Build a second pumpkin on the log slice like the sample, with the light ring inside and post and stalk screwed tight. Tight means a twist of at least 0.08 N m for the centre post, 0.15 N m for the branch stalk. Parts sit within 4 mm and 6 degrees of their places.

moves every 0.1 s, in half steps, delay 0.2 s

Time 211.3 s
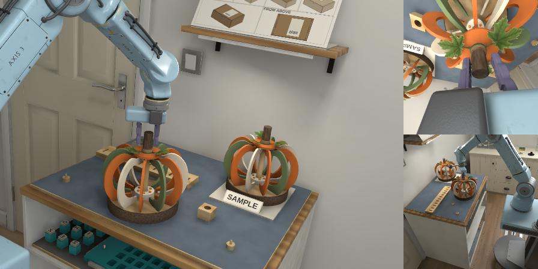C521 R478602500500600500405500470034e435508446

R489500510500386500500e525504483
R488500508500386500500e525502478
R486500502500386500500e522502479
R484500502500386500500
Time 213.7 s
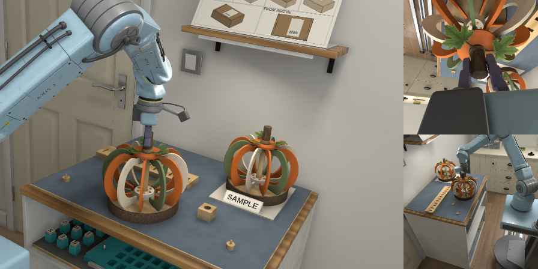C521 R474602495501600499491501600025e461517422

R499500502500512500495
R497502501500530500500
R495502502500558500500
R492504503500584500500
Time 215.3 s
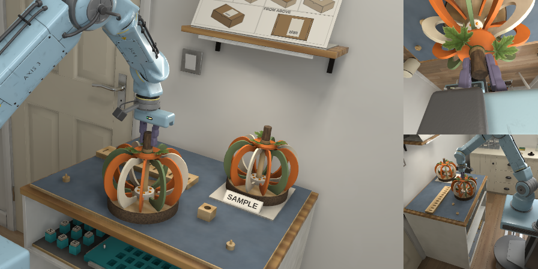C521 R472602500501600500584500445025e446509435

R508504501499614502500
R509504500499616502500e482500520
R508504497500616500500e483500519
R508504497500614500500
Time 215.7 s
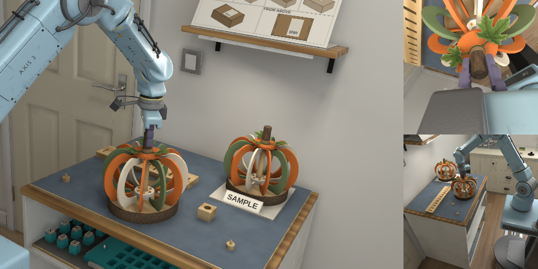C521 R474602501500600500514500401025e441509440

R507504494499614502500
R505504494499612502500
R504504491500612500500
R501504492500606500500e479496512
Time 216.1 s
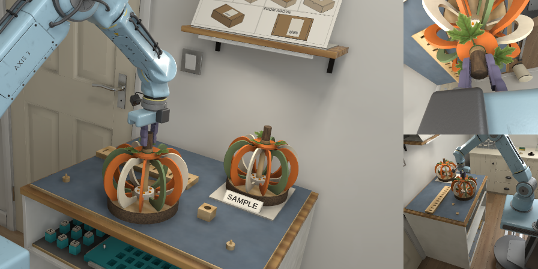C521 R477602500500600500426500433025e436508445

R499504493500590500500e485498509
R498504495500564500500
R498504499500536500500
R497504501500516500500
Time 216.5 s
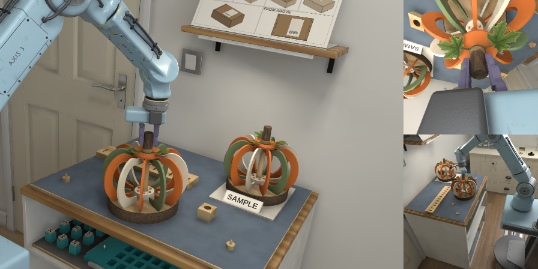C521 R477602498500600499400500493025e433508447

R499504502
hold
hold
R499504502501500498510
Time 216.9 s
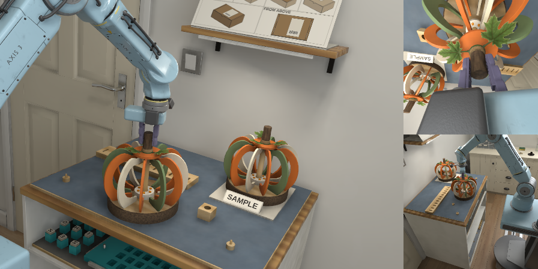C521 R477602498500600499400500510025e431508447

R499504502501500498509
R499504502500498500500
hold
R499500502500494500500
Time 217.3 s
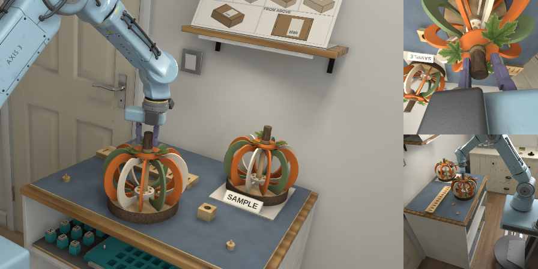C521 R477603498501600500401501510034e431508448

R503498503500480500500
R504498506500456500500
R502498510500426500500
R497500512499404502500
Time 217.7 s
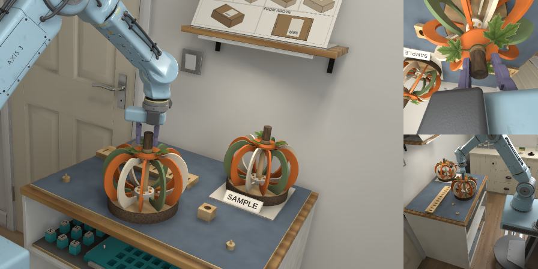C521 R478602499500600500400500499034e432508447

R494500513499394502500
R492500512500388500500
R489500510500386500500e524502480
R486500507500386500500e525502478
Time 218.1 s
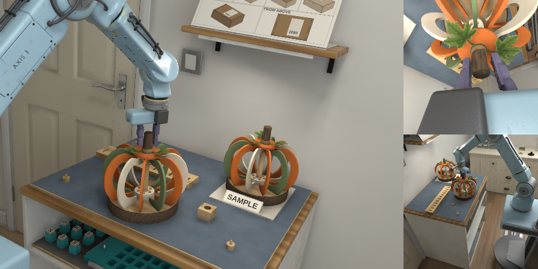C521 R477602501500600500426500432034e436509445

R486500502500388500500e522502479
R484500502500386500500
R486500498500386500500
R485502493500386500500
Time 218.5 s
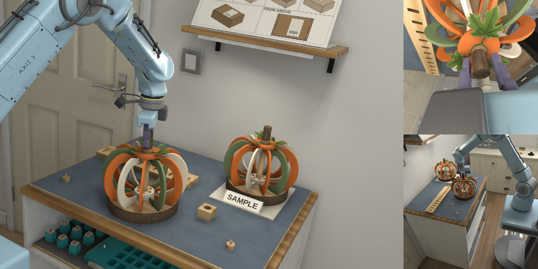C521 R474602502500600500503500400034e441509441

R487500490500388500500
R490500489500386500500
R492500488498386499500e526506472
R495500487498388499500
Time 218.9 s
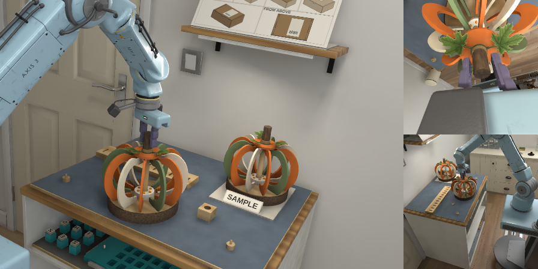C521 R471602501500600500578500438034e445509436

R498500486500390500500
R500500485499392502500
R504500486499394502500
R508502488500396500500
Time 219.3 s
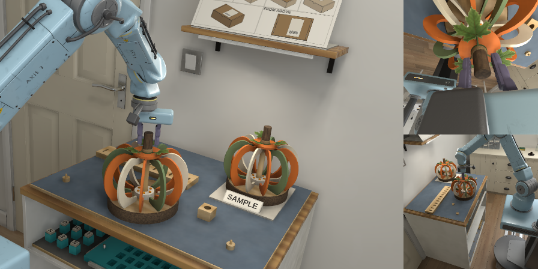C521 R470602498501600499599499517034e450510431

R509500489500398500500e529514476
R510500492500396500500e531516475
R513500495500398500500e529518480
R512500499500402500500
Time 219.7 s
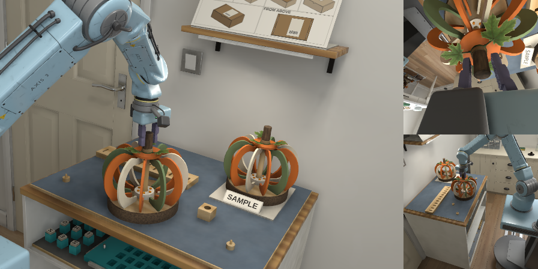C521 R472603495501600499557501582034e456513426

R510500502499424502500
R507500503499450502487
R504500502500476500500
hold
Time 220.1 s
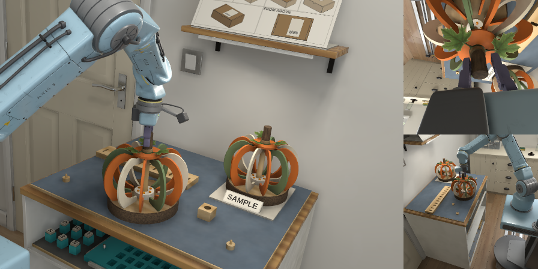C521 R474603495500600499497501600034e461516423

R499500502
hold
R499502502502514501494
R497502501502530501500
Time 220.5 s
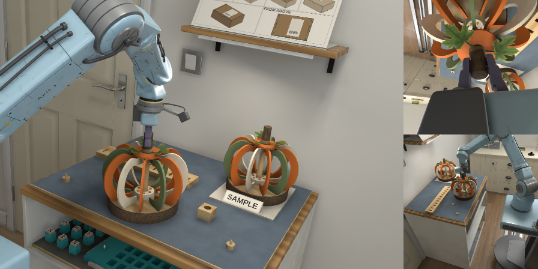C521 R474603495500600499491501600025e462517422

R495504502500558500500
R492504503500586500500
R491504505500600500500e480486515
R490504507500604500500e479488517
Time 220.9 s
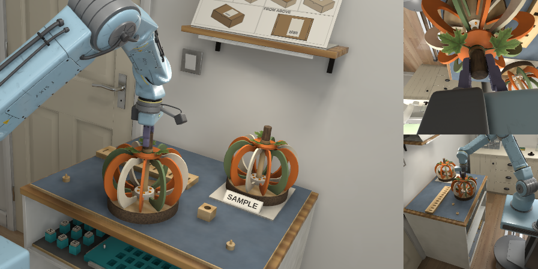C521 R473603495500600499523501597025e460516423

R492504507500606500500e476488520
R494504508498608499500e474488523
R496504509498608499500e475490526
R497504512500610500500e475490526
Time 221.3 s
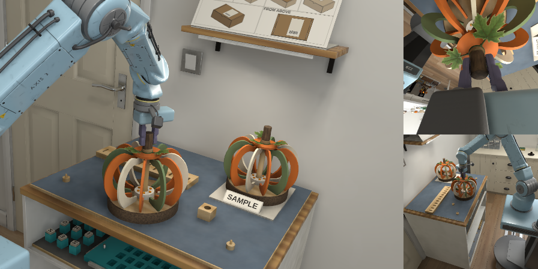C521 R472603497500600500585500553025e455513427

R500504511500610500500e477494527
R502504510500614500500e477494527
R504504511500614500500e478496525
R505504509499614502500
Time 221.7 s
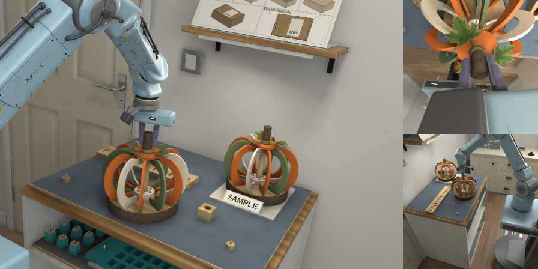C521 R471603499501600500596499473025e449510432

R508504506499616502500
R509504504499614502500
R510504502500616500500
R509504500500614500500
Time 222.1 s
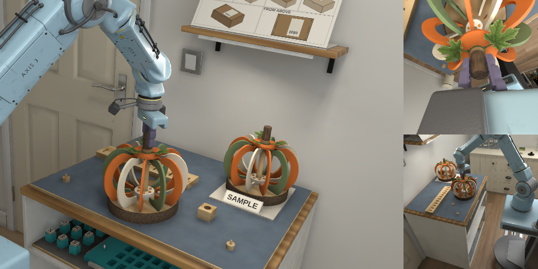C521 R473603501500600500543500410025e444509437

R510504498500616500500e483500519
R509504495499616502500e485500518
R507504494499616502500e481498518
R506504492500616500500e477498518
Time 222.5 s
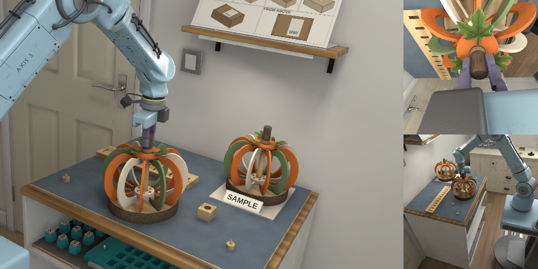C521 R476603501501600500460500408025e439509442

R504504491500612500500e477498516
R502504490500608500500
R500504491500588500500
R499504493500560500500
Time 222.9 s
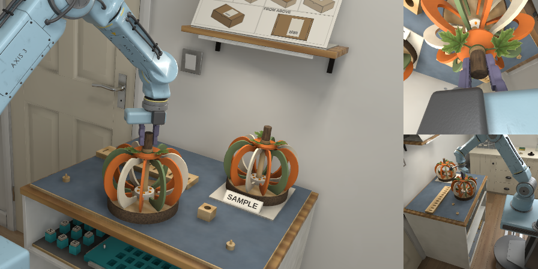C521 R477603499500600500405500469025e435508446

R498504495500536500500
R497502497500516500500
R498502499
hold
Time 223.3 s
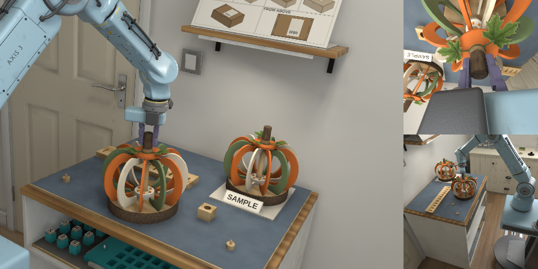C521 R477603498500600500400500508025e431508448

hold
R500502500500500500510
hold
R503500499
hold
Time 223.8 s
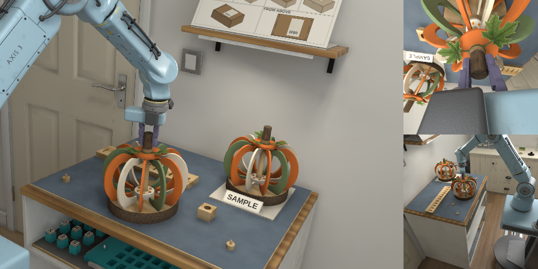C521 R477603498500600500400500509026e431508448

hold
R502496501
R502482501
R503466499
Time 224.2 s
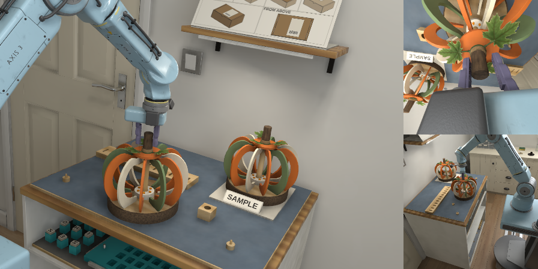C521 R478603498500600500400500509035e431508448

R498452495500498500500
R492444490500494500537
R474450471500482500500
R457464450500472500500
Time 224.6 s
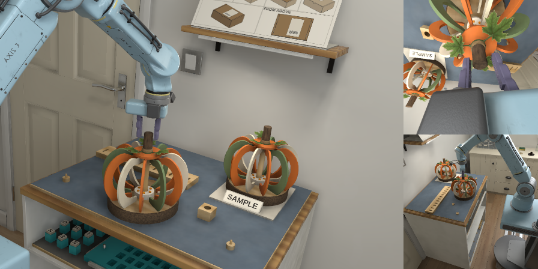C521 R478596498500600500400500508035e430506445

R441466432500462500500
R434464424500456500500
R436468427498458499500
R447474438497466501500
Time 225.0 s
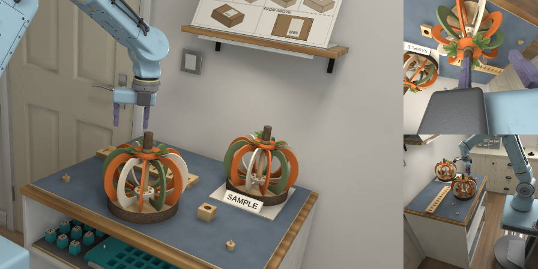C521 R469587488501600500401501488069e422497434

R464484459499476502500
R478490475500486500500
R490496489500494500500
R497498497
